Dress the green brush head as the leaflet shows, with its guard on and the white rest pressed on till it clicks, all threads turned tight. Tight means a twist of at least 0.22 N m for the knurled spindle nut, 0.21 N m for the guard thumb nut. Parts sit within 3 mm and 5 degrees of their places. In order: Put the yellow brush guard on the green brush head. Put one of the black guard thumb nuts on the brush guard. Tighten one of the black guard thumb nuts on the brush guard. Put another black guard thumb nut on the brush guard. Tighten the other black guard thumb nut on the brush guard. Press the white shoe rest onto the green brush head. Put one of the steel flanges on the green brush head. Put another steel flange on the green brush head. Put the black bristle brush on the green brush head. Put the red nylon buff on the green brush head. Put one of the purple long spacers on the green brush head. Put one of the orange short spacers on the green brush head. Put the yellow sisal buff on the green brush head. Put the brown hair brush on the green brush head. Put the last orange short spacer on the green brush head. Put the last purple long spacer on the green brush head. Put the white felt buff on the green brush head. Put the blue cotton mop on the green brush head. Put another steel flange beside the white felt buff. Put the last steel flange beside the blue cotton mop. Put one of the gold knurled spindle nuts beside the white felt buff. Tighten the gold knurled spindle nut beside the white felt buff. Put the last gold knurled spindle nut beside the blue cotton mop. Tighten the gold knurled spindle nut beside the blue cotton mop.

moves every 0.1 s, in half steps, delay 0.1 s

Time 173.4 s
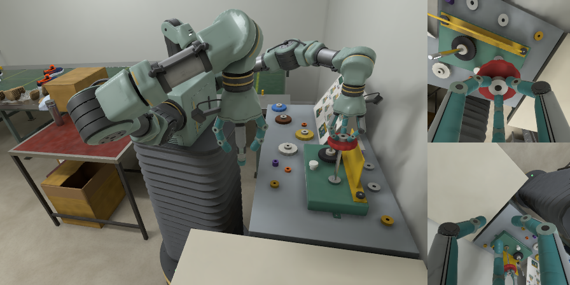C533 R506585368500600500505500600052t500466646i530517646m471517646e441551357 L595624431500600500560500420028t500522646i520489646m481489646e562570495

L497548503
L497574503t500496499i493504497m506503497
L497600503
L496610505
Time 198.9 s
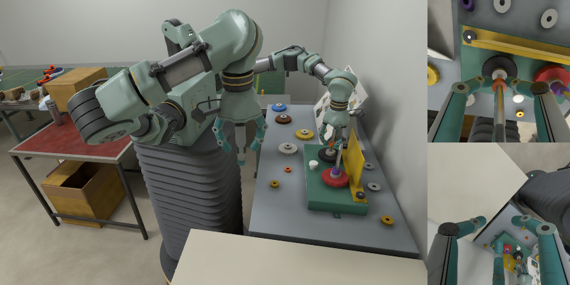C533 R506585368500600500505500600052t500466646i530517646m471517646e441551357 L602652466499600500546501411026t500522646i518490646m482490646e575584530

hold
Li505497500
Li502499501
L497482503t500505501i505497501m496497501
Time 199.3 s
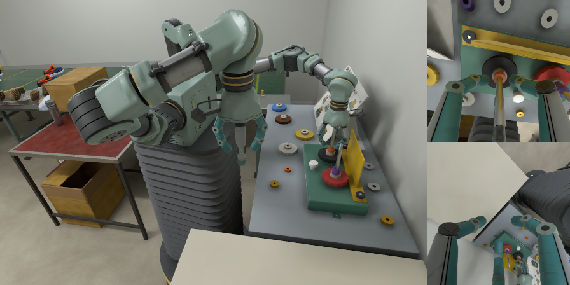C533 R506585368500600500505500600052t500466646i530517646m471517646e441551357 L602652466499600500546501411041t500529646i524486646m475486646e575584530

L497456503m496497500
L499422502i504498500
L499394502500502500500
L497374503
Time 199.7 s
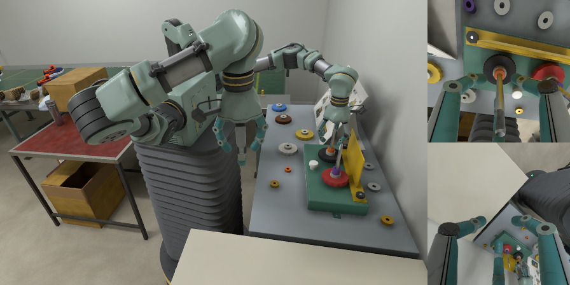C533 R506585368500600500505500600052t500466646i530517646m471517646e441551357 L602646466500600500546500411051t500534647i529483647m471483647e574580531

L498366506
L498368522
L496378546500502500500
L492416579
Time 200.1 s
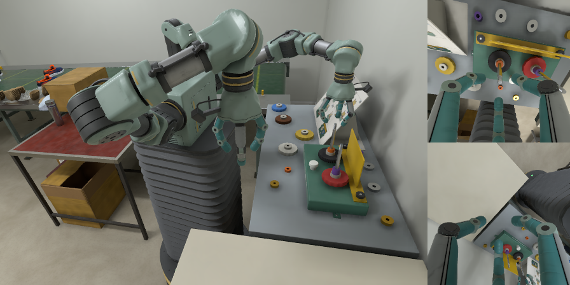C533 R506585368500600500505500600052t500466646i530517646m471517646e441551357 L602624467500600500545500411052t500534647i530483647m470483646e570567530

L489466610500502500500
L489514626
L490542629
L489558623500502500500
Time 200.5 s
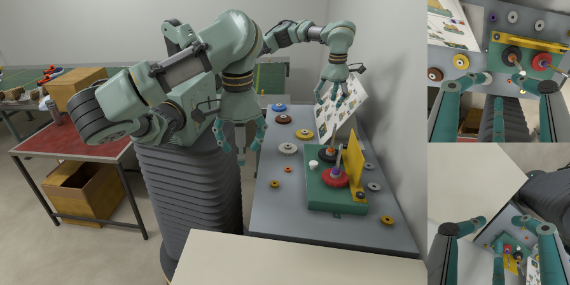C533 R506585368500600500505500600052t500466646i530517646m471517646e441551357 L601615483500600500544500410052t500534647i530483647m470483646e567562545

L488570618
L489580610502502501500
L488588602
L489598595
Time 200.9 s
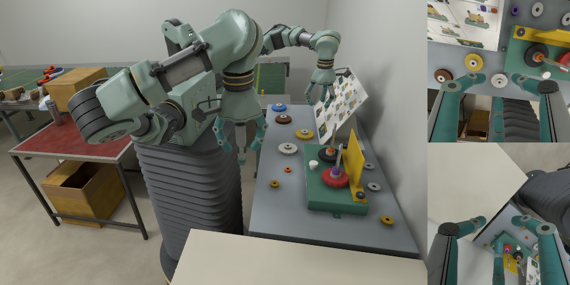C533 R506585368500600500505500600052t500466646i530517646m471517646e441551357 L599627504500600500543500410052t500534647i530483647m470483646e565569566

L490606588
L492612576500502500500
L491616568
L493614559
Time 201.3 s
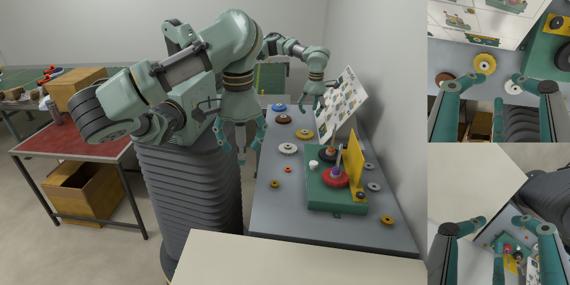C533 R506585368500600500505500600052t500466646i530517646m471517646e441551357 L598645520500600500543500410052t500534647i530483647m470483646e561581580

L494606552
L494584542
L494560529
L495536519
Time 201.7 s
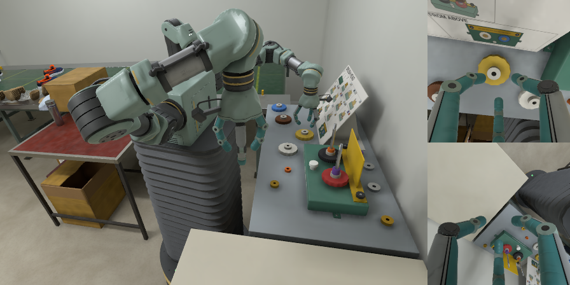C533 R506585368500600500505500600052t500466646i530517646m471517646e441551357 L597665529499600500542501409052t500534647i530483647m470483646e559591586

L497520510
L498508506
hold
hold
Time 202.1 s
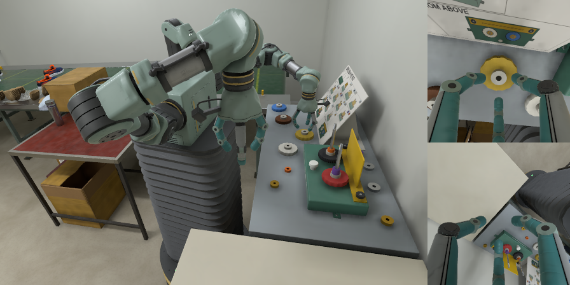C533 R506585368500600500505500600052t500466646i530517646m471517646e441551357 L597670532500600500542501409052t500534647i530483647m470483646e558593588

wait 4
L498498499
hold
hold
L498496499
hold
hold
L497500500
L497512500
L497526500
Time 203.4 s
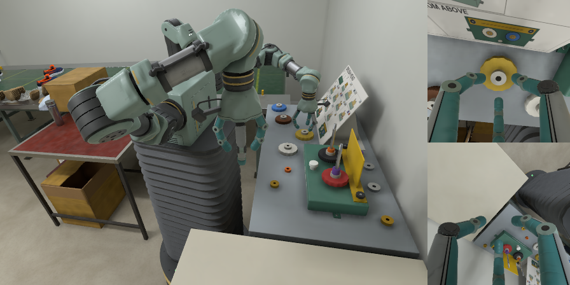C533 R506585368500600500505500600052t500466646i530517646m471517646e441551357 L597670531500600500542501409052t500534647i530483647m470483646e558593588

L497532500
L498530499t500495500i496502500m503502500
L497524500t500487500i490506500m510506500
L499514502498502499500i490506500
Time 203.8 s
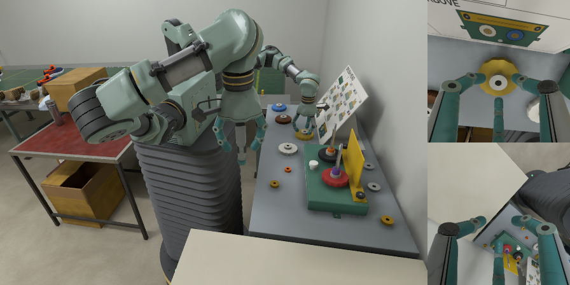C533 R506585368500600500505500600052t500466646i530517646m471517646e441551357 L597676531499600501542501409051t500533647i529483647m471483646e559596587

L499506502t500494499i495503500m508505500
Li496502500
Lt500496499i497502499m502501499
Lt500492498i493505497m505503497
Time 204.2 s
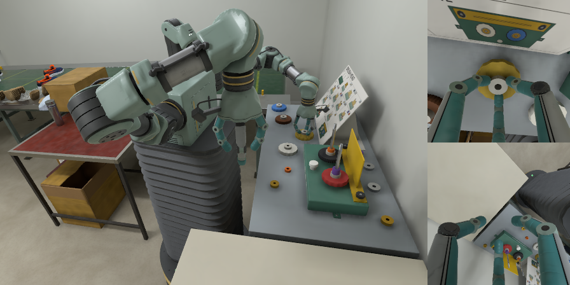C533 R506585368500600500505500600052t500466646i530517646m471517646e441551357 L597678531500600500541500409031t500523647i521488647m480489647e559597587

Lt500490496i489507494m509505495
L497498500t500494497i492505496m506503497
L497498500t500494498i493505497m505503498
L497494500
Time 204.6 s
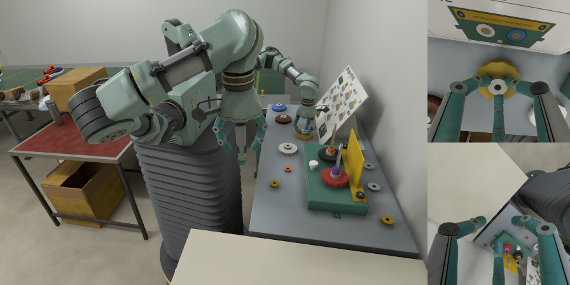C533 R507585368500600500505500600052t500466646i530517646m471517646e441551357 L597678531500600500541500409028t500521646i520488646m481489645e559597587

L498476499
L499452492
L502426473500498500500
L501410452
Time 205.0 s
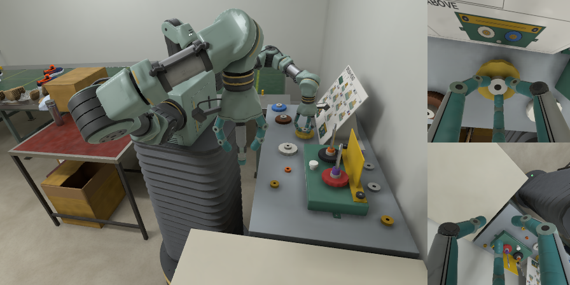C533 R507585368500600500505500600052t500466646i530517646m471517646e441551357 L597673531500600500542500409028t500521647i520488646m481489646e559596587

L504402433t500493497i492506496m506503497e526448449
L504402423t500492497i491507496m507503497
L505404416500498500500i490508495m509504496
L503406412m508504497
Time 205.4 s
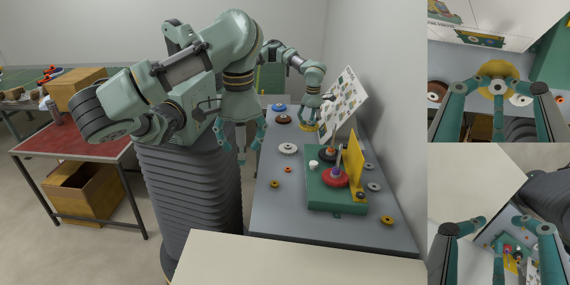C533 R506585368500600500505500600052t500466646i530517646m471517646e441551357 L598657519500600500542500409028t500521646i520488646m481489645e562587581

L504408410500498500500i489508495
L504410410500498500500
L506410411
L504410410500498500500
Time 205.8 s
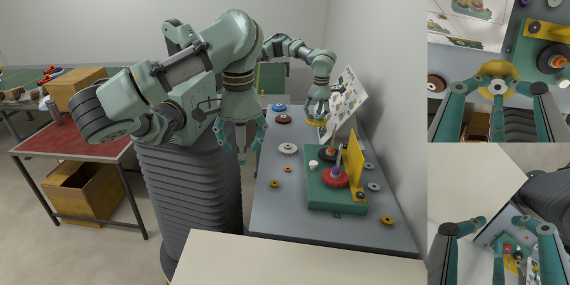C533 R506585368500600500505500600052t500466646i530517646m471517646e441551357 L599641503500600500544500410028t500521647i521488646m482489645e567578568

L504408410500498500500
L504410410
L505414406500498500500
L505426403
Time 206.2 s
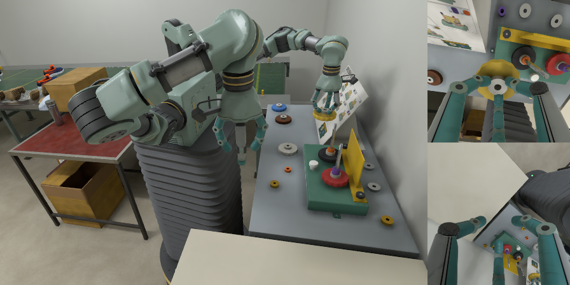C533 R506585368500600500505500600052t500466646i530517646m471517646e441551357 L601625487499600500545501410028t500521647i520488646m482489645e569569552

L505454406498498499500
L505484416
L503504437
L502510460
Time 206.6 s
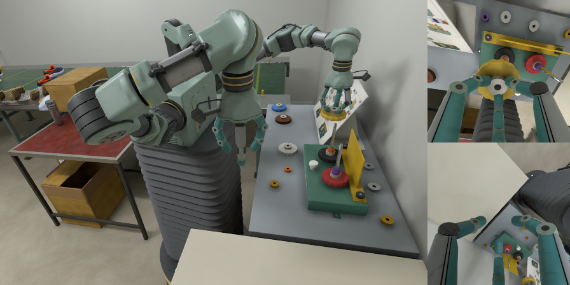C533 R506585368500600500505500600052t500466646i530517646m471517646e441551357 L602618470499600500545500411028t500521647i520488646m482489645e569564534

L501508480
L500506490
hold
hold
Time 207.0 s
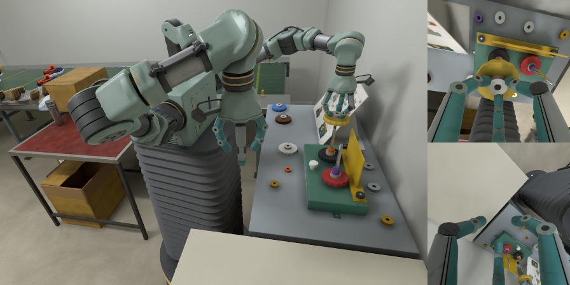C533 R506585368500600500505500600052t500466646i530517646m471517646e441551357 L602620465500600500545500411028t500521647i520488646m482489645e569565528

hold
L497498503
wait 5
L498498506
hold
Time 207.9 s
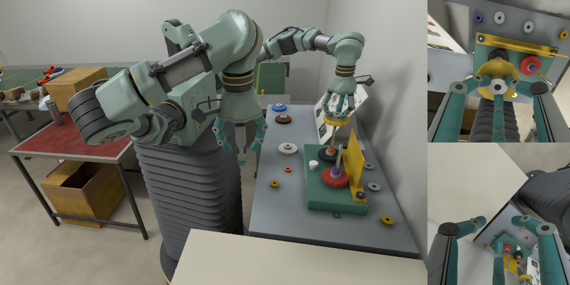C533 R506585368500600500505500600052t500466646i530517646m471517646e441551357 L602620465500600500545500411028t500521647i520488646m482489645e569565528

hold
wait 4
L499500502
L500504500
L500508500
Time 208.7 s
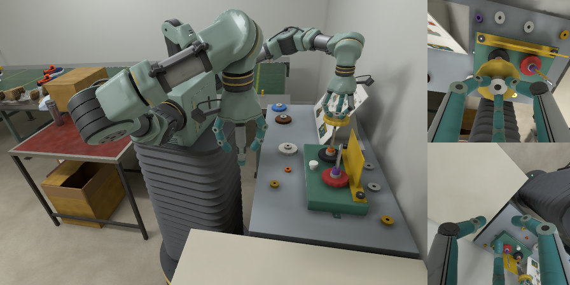C533 R506585368500600500505500600052t500466646i530517646m471517646e441551357 L602621465500600500545500411028t500521647i520488646m482489645e569565528

L499512502
L497518503501500498500
L499524504
L499534504
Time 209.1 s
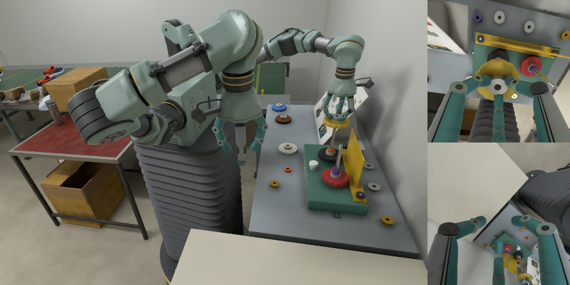C533 R506585368500600500505500600052t500466646i530517646m471517646e441551357 L603623465500600500545500411028t500521647i520488646m482489645e570567528

L499546504
L497576503
L497600503
L497610503
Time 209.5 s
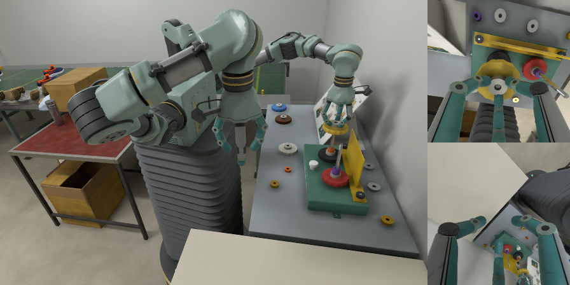C533 R506585368500600500505500600052t500466646i530517646m471517646e441551357 L603631465500600500546500411028t500521647i520488646m481489645e572571529

L499598504t500493497i492506496m505503498
L499568504t500498499i497502499m502501499
L499540504t500501500i501500500m499500500
L497516503t500502500i502499500m499499500
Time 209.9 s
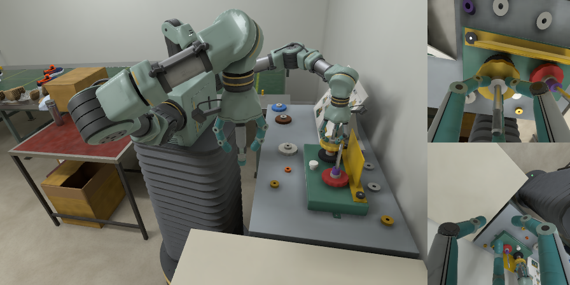C533 R506585368500600500505500600052t500466646i530517646m471517646e441551357 L603649465500600501545500411029t500521647i520488646m481489646e574582530

Lt500503500i503499500m498498500
Lt500504500i504498500m497498500
Lt500511500i508496500m491495500
Li506497500
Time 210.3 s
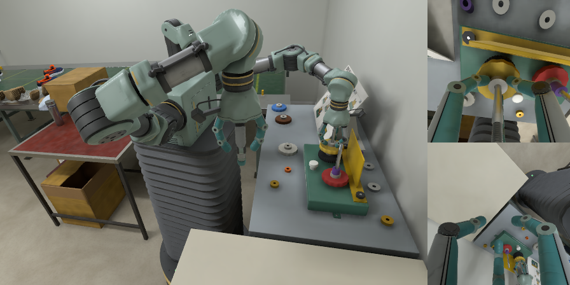C533 R506585368500600500505500600052t500466646i530517646m471517646e441551357 L603652465500600500546500411035t500525647i523486647m478488646e575584530

hold
L497496503i502499500m497498501
L502480510
L510462519
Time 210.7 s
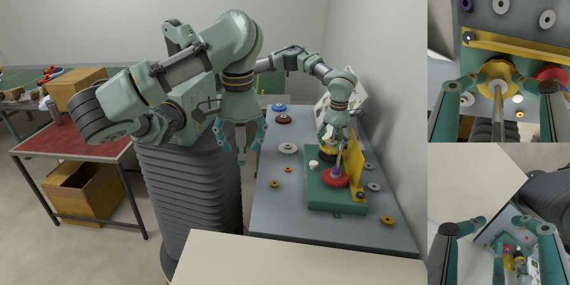C533 R506585368500600500505500600052t500466646i530517646m471517646e441551357 L603652465500600500546500411052t500534647i529483647m471483646e575584530

L528446544500502500500
L544440570
L552444595499504502500
L552450610499506502500
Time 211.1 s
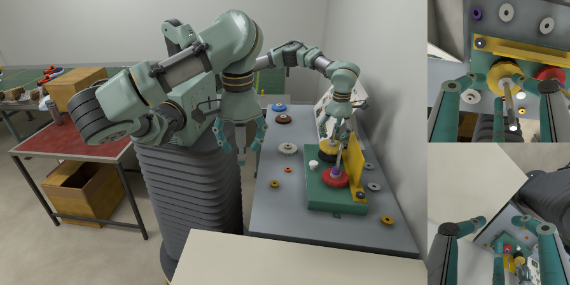C533 R506585368500600500505500600052t500466646i530517646m471517646e441551357 L607644471500600501545500411053t500534647i530483647m470483647e574579534

L536466620500506500500
L516482628500506500500
L495500631500506500500
L483512634500506500500
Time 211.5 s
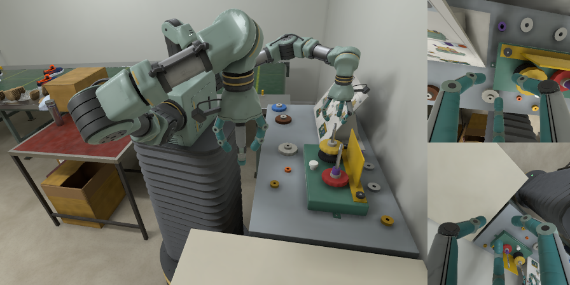C533 R506585368500600500505500600052t500466646i530517646m471517646e441551357 L614638491500600500542500409053t500534647i530483647m470483647e571576549

L476520633
L473522630502504501500
L471522629502506501500
L471522629502506501500
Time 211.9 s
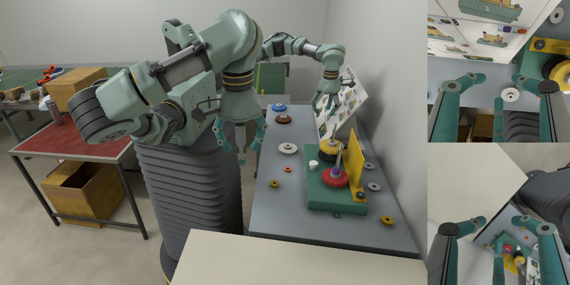C533 R506585368500600500505500600052t500466646i530517646m471517646e441551357 L610641515500600500539500408053t500534647i530483647m470483647e566578570

L471524629500506500500
L471524629
L467528625500504500500
L459534622502506501500
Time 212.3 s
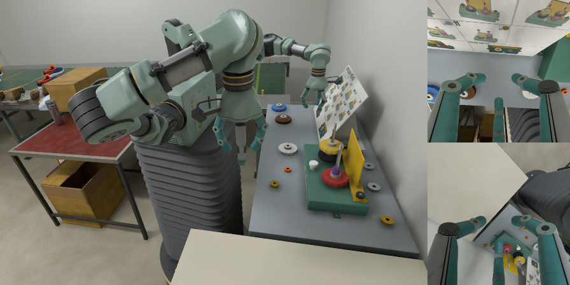C533 R506585368500600500505500600052t500466646i530517646m471517646e441551357 L606645538500600500536500407053t500534647i530483647m470483647e556582588

L450542614502506501500
L442550608502506501500
L437558598
L429564589500504500500
